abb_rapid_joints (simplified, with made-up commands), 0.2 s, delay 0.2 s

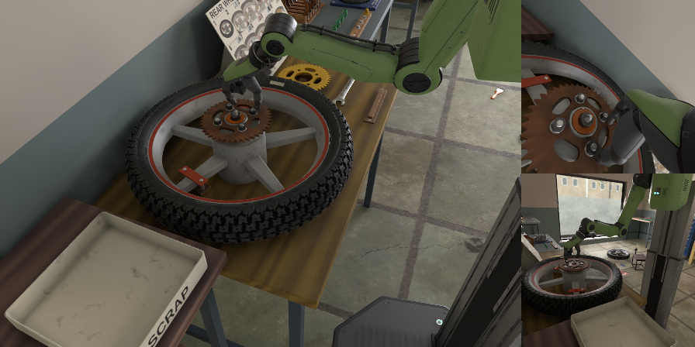R joints 10 14 97 -72 12, 534 -280 176, -3 -11 -99, 98 -21 0, 32, tips 14 12 124, 15 76 125, 6 43 74, -10 40 66. Torso joints 896. Base. Camera 272 550 777, 19 -69 -70, -97 -22 -6
MoveAbsJ [9.8,13.8,96.8,-71.9,11.6], v10, fine, tool0;
g_MoveTo 32.3;
Set_thumb [13.5,12.1,124.3];
Set_index [14.7,75.5,125.4];
Set_middle [6.4,43.3,73.9];
Set_ring [-9.9,40.4,65.8];
Set_torso [896.2];
Set_base [0.0,0.0,0.0];

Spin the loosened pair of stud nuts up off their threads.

MoveAbsJ [11.7,11.9,94.8,-71.1,11.2], v80, fine, tool0;
g_MoveTo 31.1;
Set_thumb [16.8,17.3,124.1];
Set_index [14.6,81.4,125.0];
Set_middle [6.4,43.4,73.7];
Set_ring [-9.9,40.4,65.9];
